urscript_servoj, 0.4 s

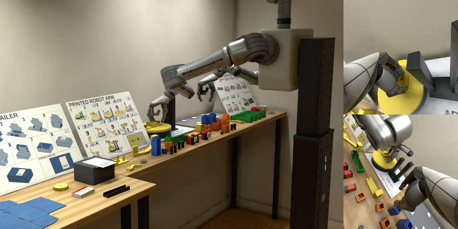R joints 38 42 -53 134 29 -86 53, 529 -87 192, 0 0 -100, 89 45 0, 20, tips 14 25 134, 17 76 135, 7 47 80, -11 43 71. L joints 62 36 -83 94 32 -84 111, 700 127 90, 1 0 -100, -87 -50 0, 30, tips 15 -28 134, 25 -74 135, 7 -73 135, -11 -43 72. Torso joints 804. Base. Camera -759 2057 604, 57 -80 -20, -82 -58 0
servoj([0.6700, 0.7331, -0.9291, 2.3394, 0.5106, -1.5052, 0.9315]) # right
rq_move(206) # right
set_thumb([0.014, 0.025, 0.134]) # right
set_index([0.017, 0.076, 0.135]) # right
set_middle([0.007, 0.047, 0.080]) # right
set_ring([-0.011, 0.043, 0.071]) # right
servoj([1.0830, 0.6216, -1.4474, 1.6378, 0.5556, -1.4658, 1.9342]) # left
rq_move(182) # left
set_thumb([0.015, -0.028, 0.134]) # left
set_index([0.025, -0.074, 0.135]) # left
set_middle([0.007, -0.073, 0.135]) # left
set_ring([-0.011, -0.043, 0.072]) # left
set_torso([0.804])
set_base([0.000, 0.000, 0.0000])

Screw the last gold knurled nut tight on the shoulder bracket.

servoj([0.6724, 0.7330, -0.9279, 2.3412, 0.5132, -1.5084, 0.9326]) # right
set_ring([-0.011, 0.043, 0.070]) # right
servoj([1.0932, 0.6533, -1.4728, 1.6640, 0.5464, -1.3955, 1.8776]) # left
rq_move(204) # left
set_thumb([0.016, -0.033, 0.134]) # left
set_index([0.025, -0.069, 0.135]) # left
set_middle([0.007, -0.069, 0.135]) # left
set_torso([0.803])
set_base([0.000, 0.000, 0.0001])
